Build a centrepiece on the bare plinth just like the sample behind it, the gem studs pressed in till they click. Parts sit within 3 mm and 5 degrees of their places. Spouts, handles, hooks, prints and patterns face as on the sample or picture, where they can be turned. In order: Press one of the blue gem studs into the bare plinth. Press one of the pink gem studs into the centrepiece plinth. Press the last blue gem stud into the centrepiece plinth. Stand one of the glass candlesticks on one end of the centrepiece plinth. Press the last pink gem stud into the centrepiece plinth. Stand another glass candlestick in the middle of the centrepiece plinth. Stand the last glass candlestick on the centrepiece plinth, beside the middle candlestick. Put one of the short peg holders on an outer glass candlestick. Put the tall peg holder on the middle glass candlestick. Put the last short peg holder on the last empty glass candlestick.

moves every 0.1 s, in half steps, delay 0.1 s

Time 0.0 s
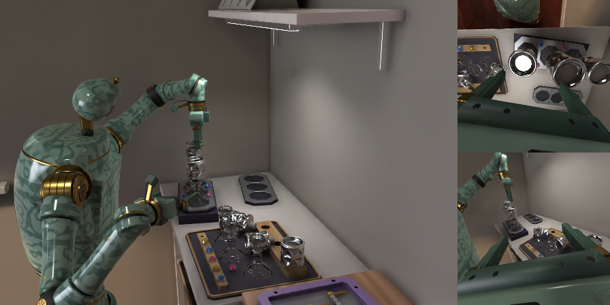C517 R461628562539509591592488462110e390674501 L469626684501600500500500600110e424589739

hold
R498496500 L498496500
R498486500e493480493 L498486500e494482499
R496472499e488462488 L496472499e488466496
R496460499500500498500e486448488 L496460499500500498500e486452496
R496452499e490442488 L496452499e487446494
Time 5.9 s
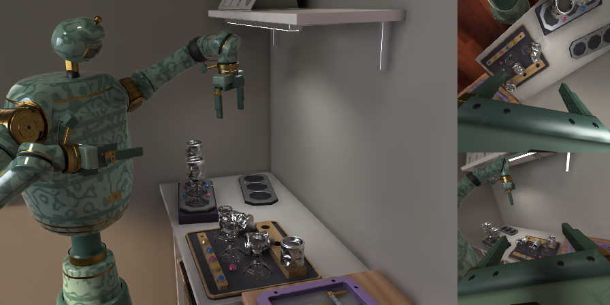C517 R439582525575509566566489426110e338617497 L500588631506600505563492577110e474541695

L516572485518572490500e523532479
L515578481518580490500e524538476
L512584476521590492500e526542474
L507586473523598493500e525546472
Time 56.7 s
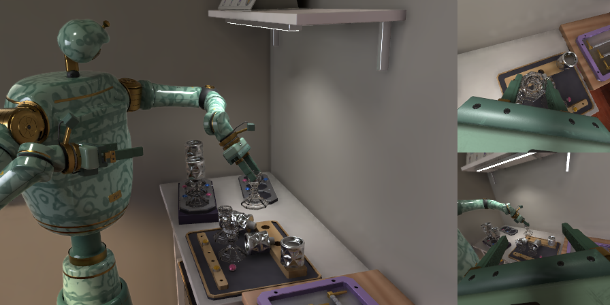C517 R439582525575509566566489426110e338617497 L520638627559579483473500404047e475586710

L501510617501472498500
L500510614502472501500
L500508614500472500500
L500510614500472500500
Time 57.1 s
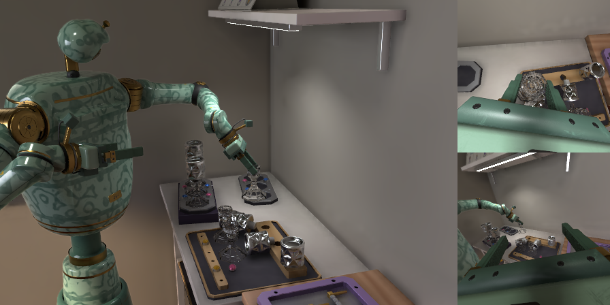C517 R439582525575509566566489426110e338617497 L520640651561579496493500400047e464583724

L500510614500472500500
L500510614502472501500
L500508614502472501500
L500508614502470501500
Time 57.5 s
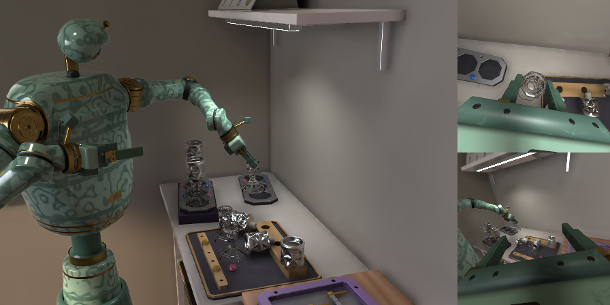C517 R439582525575509566566489426110e338617497 L521642672561579506511499401047e456581732

L499508612500470500500
L499510612501472498500
L498510614501472498500
L498508614502472501500
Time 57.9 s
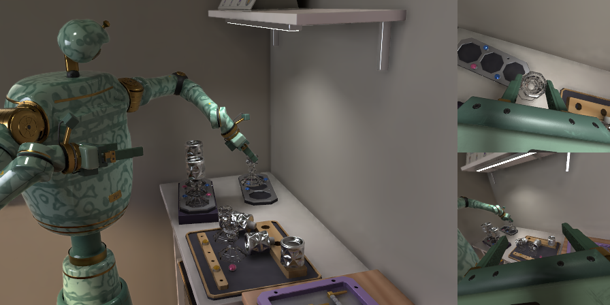C517 R439582525575509566566489426110e338617497 L521645699558579520533499406047e443575740

L498508614502472501500e464490519
L499508612500472500500e467494516
L497508611500472500500
L496508613500472500500
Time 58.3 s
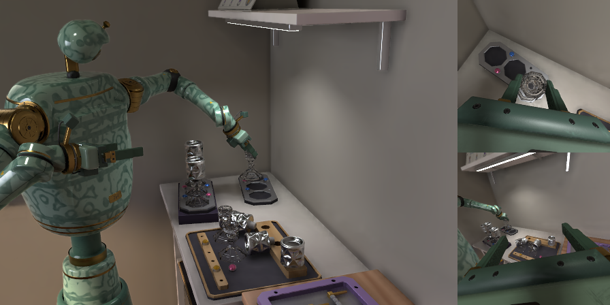C517 R439582525575509566566489426110e338617497 L521647723553579531552499414047e437573743

L496510613503472499500
L499510612503472499500
L497512609502472501500
L496518602500474500500
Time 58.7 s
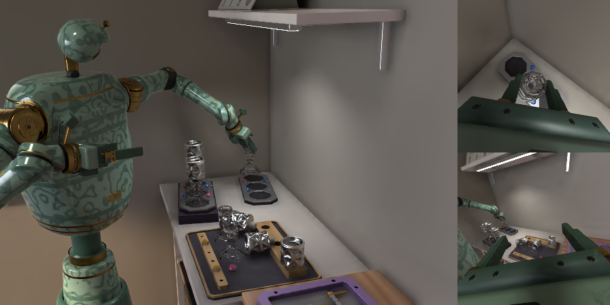C517 R439582525575509566566489426110e338617497 L520650746545579542568500426047e435572743

L497530575500482500500
L498544542500490500500
L499542515
L499530502
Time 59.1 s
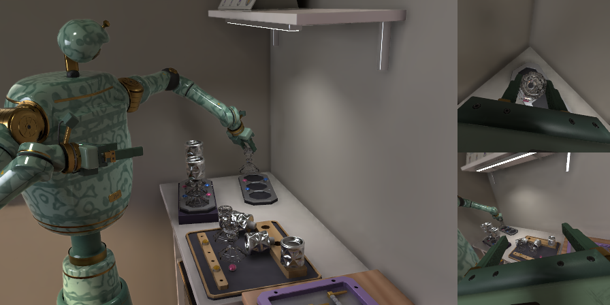C517 R439582525575509566566489426110e338617497 L520658760540579546576500435047e438574742

L497514497
hold
L498498499
hold
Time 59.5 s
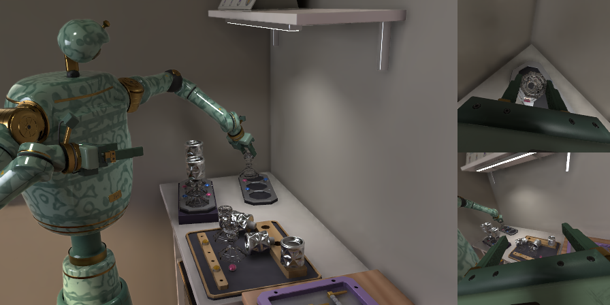C517 R439582525575509566566489426110e338617497 L520661760540579546576500435047e439575741

hold
hold
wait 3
L514498514
L526502528
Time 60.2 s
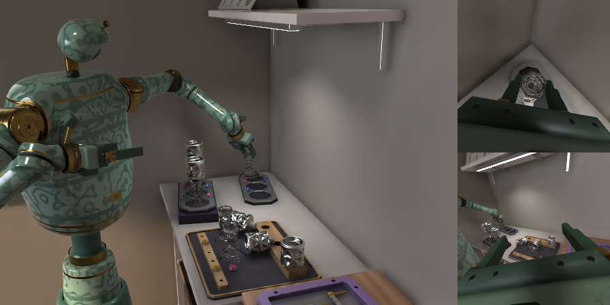C517 R439582525575509566566489426110e338617497 L521661761540579546576500435047e440575741

L529512532
L522520527503500499500
L512522515
L503522503
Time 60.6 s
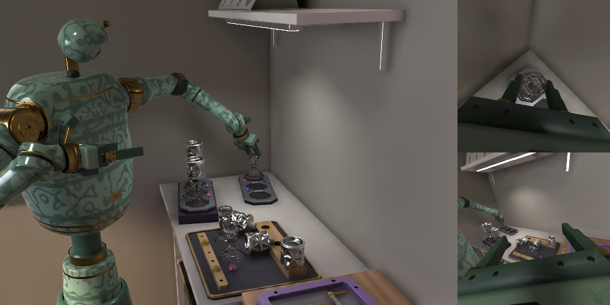C517 R439582525575509566566489426110e338617497 L526665767540579547576500435047e445578739

L498520499
L498516499
L500510500
hold
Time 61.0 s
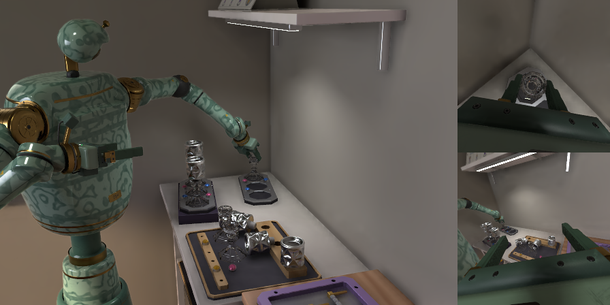C517 R438582525575509566566489426110e338617497 L526668767541578547576500435047e447580738

hold
hold
L501504498499500502513
hold
hold
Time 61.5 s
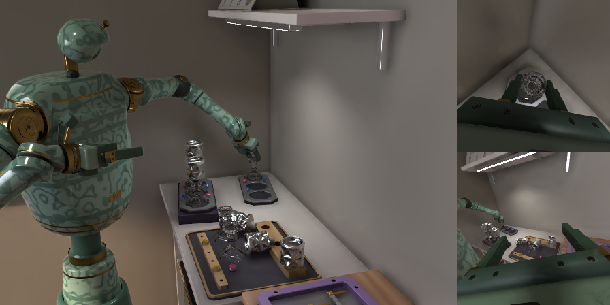C517 R438582525575509566566489426110e338617497 L526669766540579546576500435060e447580737

L499500502
hold
hold
hold
hold
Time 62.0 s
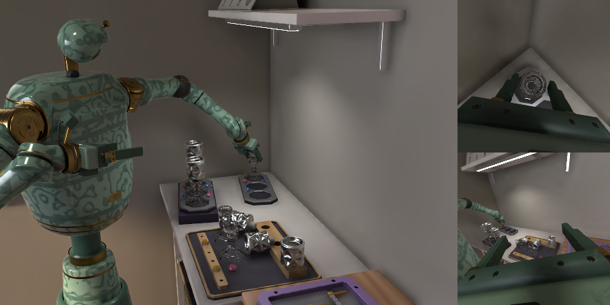C517 R439582525575509566566489426110e338617497 L526669767540579547576500435060e447580737

L500480500
L499456497
L498434487500504500500
L496428469501510503500
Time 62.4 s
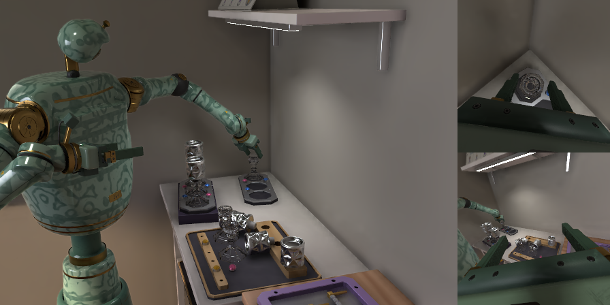C517 R439582525575509566566489426110e338617497 L526661765541579546575500434060e443577740

L493448436502520505500e466484518
L490474407506528508497e477492511
L488492390505534510500e490498505
L487500387505536510500e497498501
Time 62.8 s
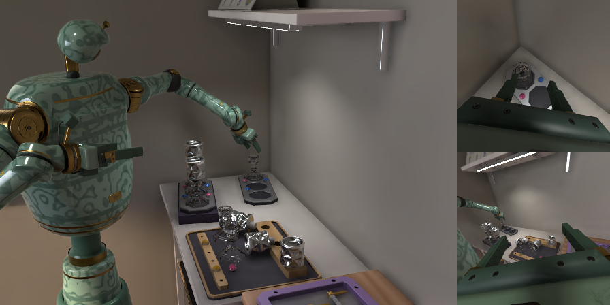C517 R439582525575509566566488426110e338617497 L524653749545580541562506422060e438574742

L485504387505536510500e504504499
L487504387505536510500
L487502385503536510496
L487502387505536510494
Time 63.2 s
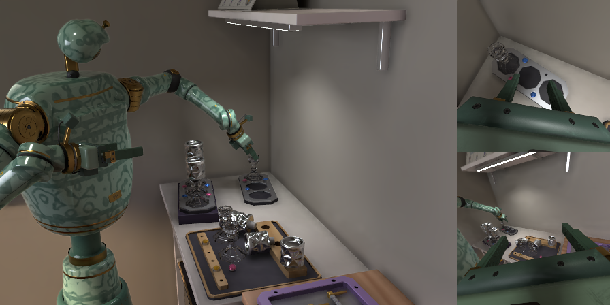C517 R439582525575509566566489426110e338617497 L521654725549581532539513409053e440575741

L485502387505536510500
L485502387505536510500
L484502388505536510500
L484502388505536510497
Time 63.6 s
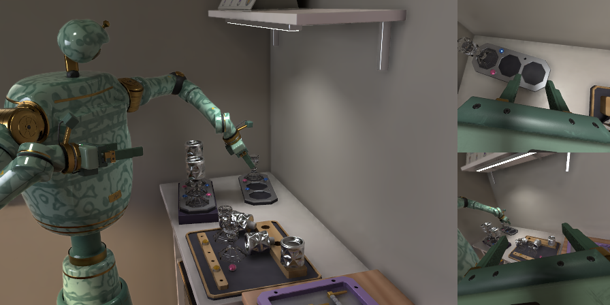C517 R439582525575509566566489426110e338617497 L518654702550584523513519403051e447578738

L485502387503536510500
L485502387503536510500
L485502387505536510500
L484502388505534510497e557516452
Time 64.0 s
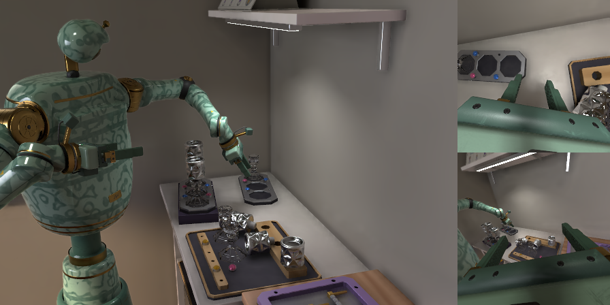C517 R439582525575509566566489426110e338617497 L515655681549586514490522403048e454581733

L484502388505536510500
L484500388505536510500
L482502388505536510500
L482500388505534510496
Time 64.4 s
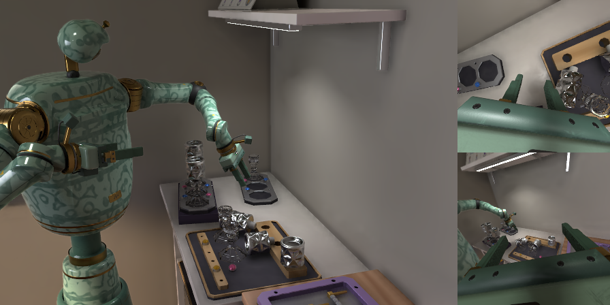C517 R439582525575509566566489426110e338617497 L512655658545589506464524410045e465585722

L482502390505536510500
L482502388503536510500
L482500390503536510500
L482500390503536510497
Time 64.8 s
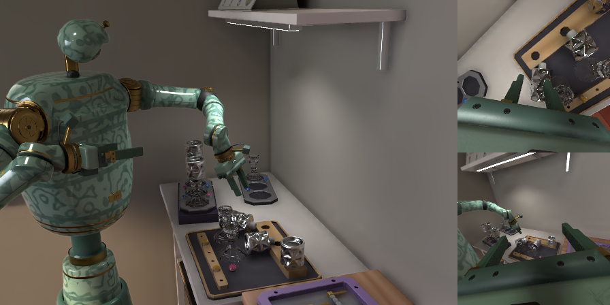C517 R439582525575509566566489426110e338617497 L508656631538592497438524425041e478589703

L482500390505536510500
L482500390505534510500
L482500390503534510500
L482500390503536510497
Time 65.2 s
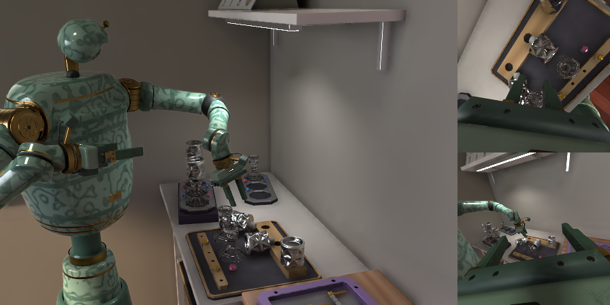C517 R439582525575509566566489426110e338617497 L505656611531595493422521442038e483590689

L482502390504536508500
L483504392504536508500
L483512397504534508500
L483524405504530508497
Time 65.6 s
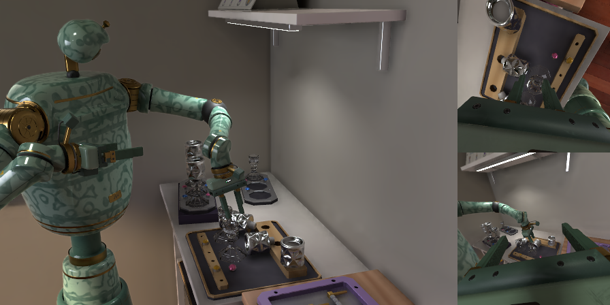C517 R439582525575509566566489426110e338617497 L501657586521597490407517467035e484593663

L486544419504526508500
L488560437502522507500
L494572458501514504500
L496576475500508500500
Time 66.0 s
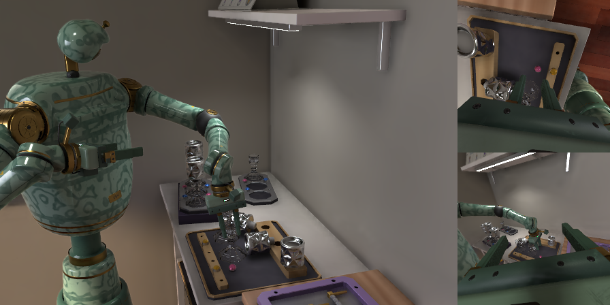C517 R439582525575509566566489426110e338617497 L498667572515598489402513482032e481598650

L498574489498504499500
L499566497
L501550503
L501534503
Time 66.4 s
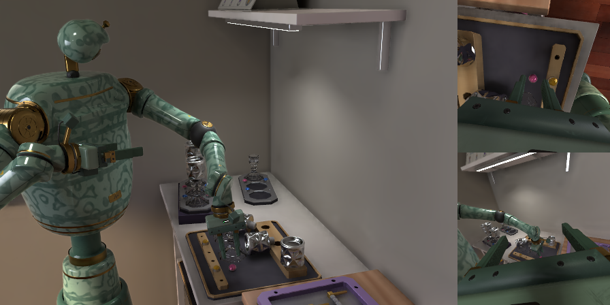C517 R439582525575509566566489426110e338617497 L498682570514598489402512485032e475608644

L501518503
L499506502
hold
hold
hold
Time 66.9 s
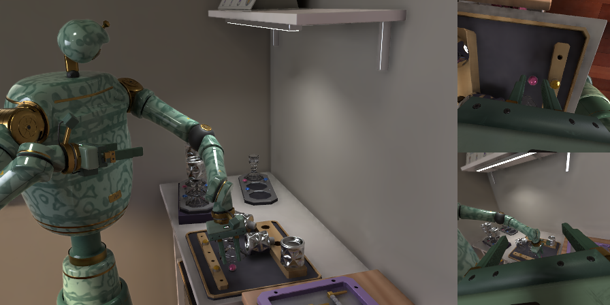C517 R439582525575509566566489426110e338617497 L498684570514598488402513484032e474609644

L499510502
L501520503
L501526504
L501524503
L501522503500498500500
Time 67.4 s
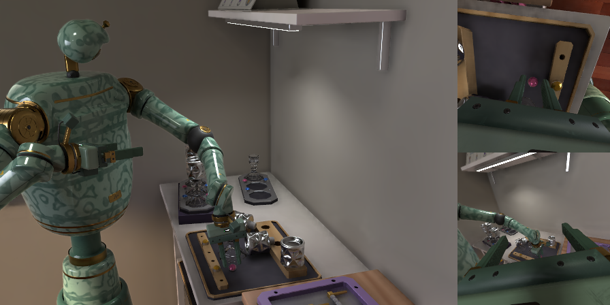C517 R439582525575509566566489426110e338617497 L498689570514598488402512484032e473611643

L502518501
L502512501
hold
hold
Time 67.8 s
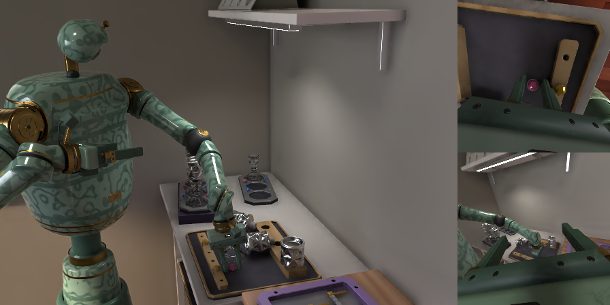C517 R439582525575509566566489426110e338617497 L498692570514598489402512484032e471613642

L499498502501500498468
hold
L500498500500500500500
hold
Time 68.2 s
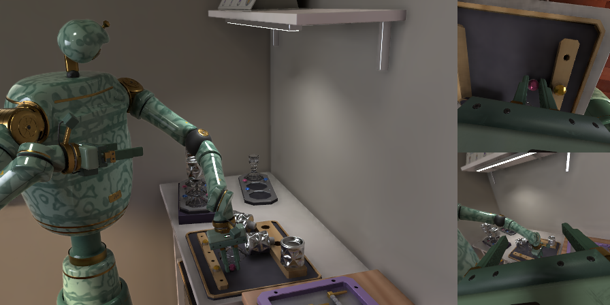C517 R439582525575509566566489426110e338617497 L498692571515598489402513484021e471613642

hold
hold
L500480500e509484503
L500458500
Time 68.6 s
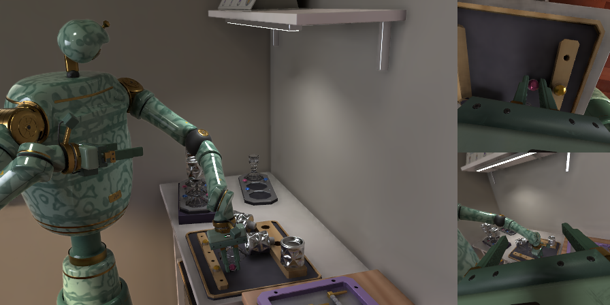C517 R439582525575509566566489426110e338617497 L498692571515598489402513484021e471612642

L499428502
L499410502
L501396509500498500500
L506396519500494500500
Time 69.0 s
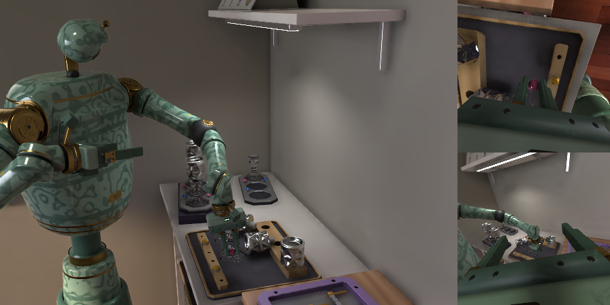C517 R439582525575509566566489426110e338617497 L499674571515598488402513483021e478603647

L511402540499486497500
L516414563498480495500
L521438586494474494500e526456588
L525462598494468494500
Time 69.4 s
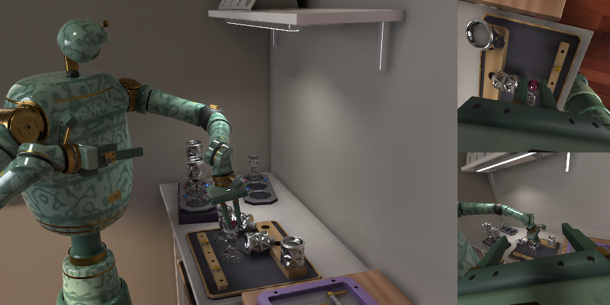C517 R439582525575509566566489426110e338617497 L502656583521597488406516470021e484593661

L526482607493464491500
L527492609493464491500
L527496611493464491500
L527498609494464492500
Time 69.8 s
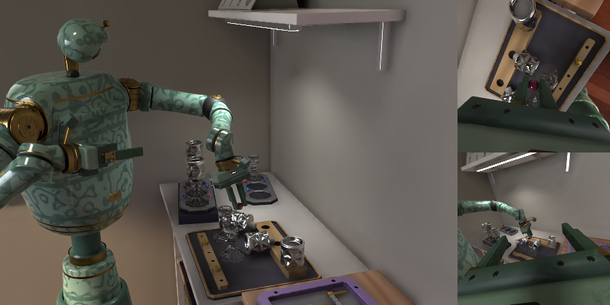C517 R439582525575509566566489426110e338617497 L507653605530595488418519447021e484590683

L527498609493464491500
L527498609493464491500
L527500611493464491500
L525504609493464491500
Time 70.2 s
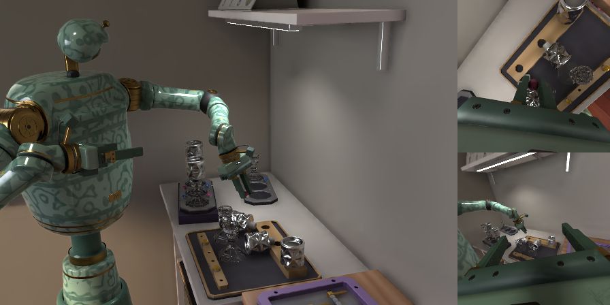C517 R439582525575509566566489426110e338617497 L513653627538592491436520426021e478589702

L525506609493464491500
L525508609493466489500
L527512609493466489500
L526516607493464491500
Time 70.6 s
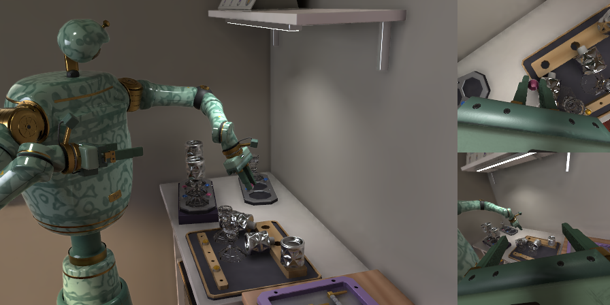C517 R439582525575509566566489426110e338617497 L518655647546589496455519413021e471588714

L526518607493464491500
L523522608493466491500
L523526608493466491500
L523528608493466491500
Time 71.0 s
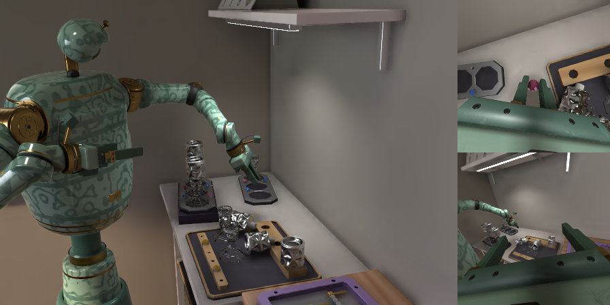C517 R439582525575509566566489426110e338617497 L524660672552586504482515403021e460585727

L524528606493466489500
L524528606493466489500
L524528606493466491500
L522530605493466491500
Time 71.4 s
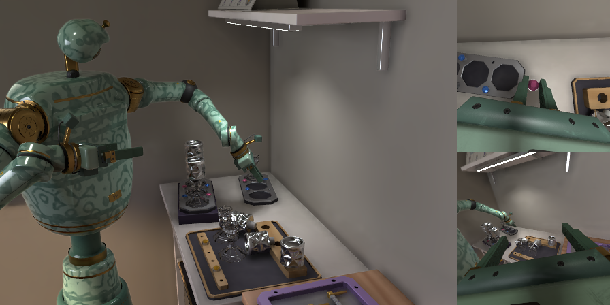C517 R439582525575509566566489426110e338617497 L529666694555582513507510401021e455584732

L522530605493466491500
L522530605493466491500
L521532603493466491500
L517536595494470492500
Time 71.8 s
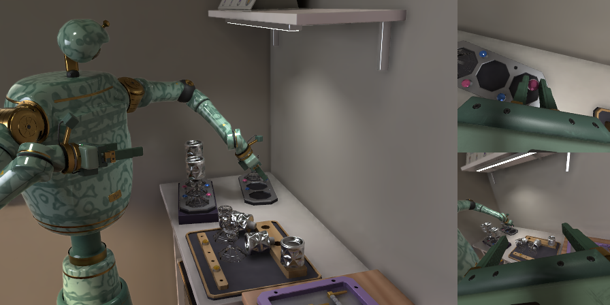C517 R439582525575509566566489426110e338617497 L534673716556580521532503405021e453584733

L513546566496478492500
L508552537499488496500
L502546513e519520481
L499532504500498500500
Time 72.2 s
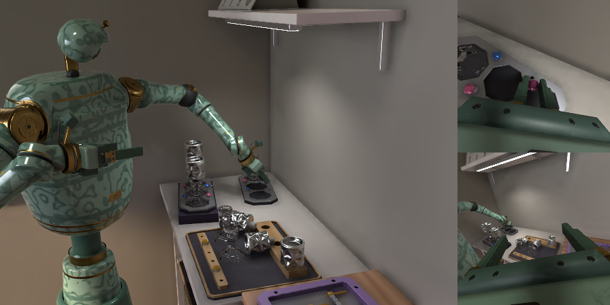C517 R439582525575509566566489426110e338617497 L536682726556579526542500409021e455588731

L499514497
L498506499
hold
hold
hold
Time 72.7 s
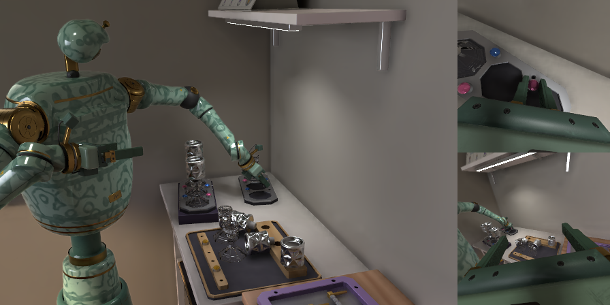C517 R439582525575509566566489426110e338617497 L536685726556579526542500409021e457590729

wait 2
L499498502500506500500
L499500502500512500500
L499500504500520500500
L501500504500526500500
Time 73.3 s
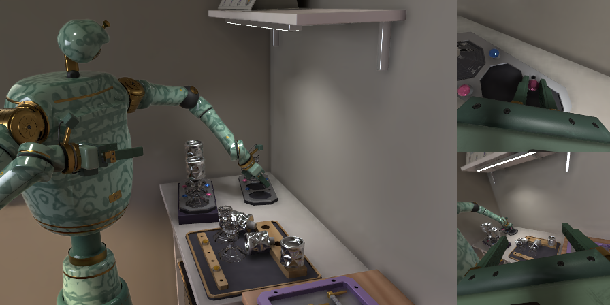C517 R439582525575509566566489426110e338617497 L536685726557579524539500408021e457590730

L501500504498528499500
L501500503498528499500
L499500502500522500500
L499500502500514500500
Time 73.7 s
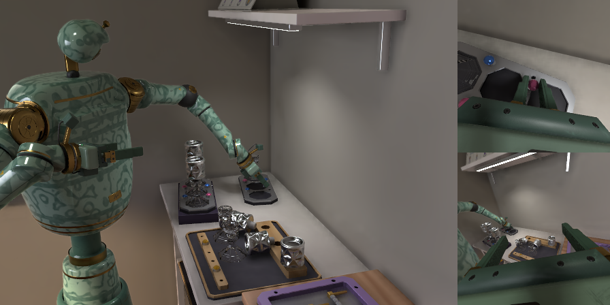C517 R439582525575509566566489426110e338617497 L536685727561578511518500402021e454588731

L499500502500508500500
hold
hold
hold
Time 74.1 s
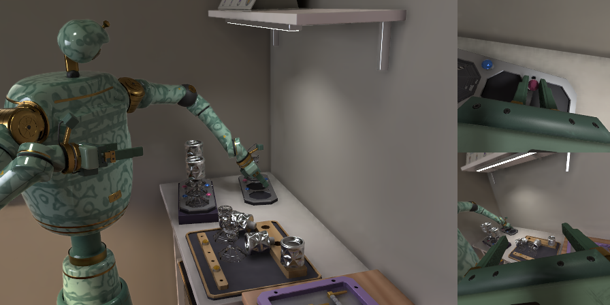C517 R439582525575509566566489426110e338617497 L536685727561579508513500401021e454588732

hold
L513500500
L525504502
L527510503
L518512502
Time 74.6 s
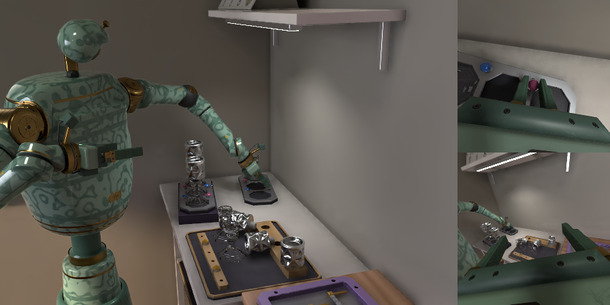C517 R439582525575509566566489426110e338617497 L539686728561579508513500401021e457590729

L510512501
L502514501
L499516502
L500518500
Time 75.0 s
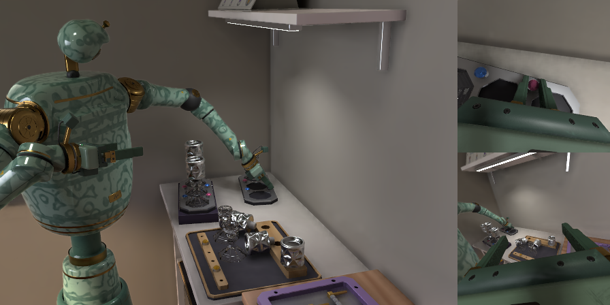C517 R439582525575509566566489426110e338617497 L541689728561579508513500401021e458593727

L502520501
L502526501
L502528501
hold
